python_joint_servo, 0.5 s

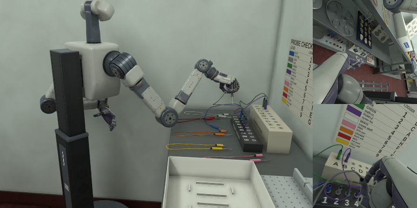R joints 31 17 14 108 -23 -92 38, 578 -498 200, 33 -20 -92, 39 -86 33, 2, tips 18 34 107, 18 57 108, 6 46 63, -10 43 56, -22 42 51. L joints -35 16 -11 125 79 -93 18, 98 27 15, -83 -56 -3, -51 73 46, 96, tips 15 12 123, 21 -106 124, 4 -106 125, -13 -107 122, -28 -104 102. Torso joints 770. Base. Camera -656 -1246 591, 64 70 -31, 74 -67 1
right.servo_j([0.538, 0.295, 0.241, 1.892, -0.405, -1.610, 0.668])
right.gripper.move(0.002)
right.move_thumb(0.018, 0.034, 0.107)
right.move_index(0.018, 0.057, 0.108)
right.move_middle(0.006, 0.046, 0.063)
right.move_ring(-0.010, 0.043, 0.056)
right.move_little(-0.022, 0.042, 0.051)
left.servo_j([-0.603, 0.282, -0.200, 2.178, 1.374, -1.619, 0.309])
left.gripper.move(0.096)
left.move_thumb(0.015, 0.012, 0.123)
left.move_index(0.021, -0.106, 0.124)
left.move_middle(0.004, -0.106, 0.125)
left.move_ring(-0.013, -0.107, 0.122)
left.move_little(-0.028, -0.104, 0.102)
torso.move(0.770)
base.move(0.000, 0.000, 0.000)

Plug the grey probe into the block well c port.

right.servo_j([0.787, 0.325, 0.522, 1.560, -0.278, -1.354, 0.904])
right.gripper.move(0.000)
right.move_thumb(0.020, 0.051, 0.097)
right.move_index(0.021, 0.042, 0.097)
right.move_ring(-0.011, 0.043, 0.055)
